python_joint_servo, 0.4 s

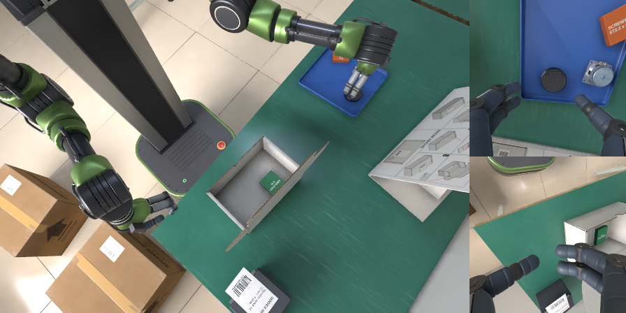R joints 1 -11 116 -16 -98 -84, 429 -203 126, 21 40 -89, 8 91 42, 20, tips 0 -19 129, 12 18 131, -12 18 130. L joints 22 20 73 -38 -82 -104, 545 478 93, 0 -1 -100, -9 100 -1, 75, tips 0 47 145, 12 -46 146, -12 -46 147. Torso joints 687. Base. Camera 677 -83 846, -30 16 -94, 70 71 -11
right.servo_j([0.026, -0.192, 2.025, -0.281, -1.703, -1.474])
right.gripper.move(0.020)
right.move_thumb(0.000, -0.019, 0.129)
right.move_index(0.012, 0.018, 0.131)
right.move_middle(-0.012, 0.018, 0.130)
left.servo_j([0.380, 0.342, 1.279, -0.667, -1.429, -1.823])
left.gripper.move(0.075)
left.move_thumb(0.000, 0.047, 0.145)
left.move_index(0.012, -0.046, 0.146)
left.move_middle(-0.012, -0.046, 0.147)
torso.move(0.687)
base.move(0.000, 0.000, 0.000)

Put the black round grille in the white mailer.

left.servo_j([0.399, 0.363, 1.175, -0.681, -1.354, -1.778])
left.gripper.move(0.076)
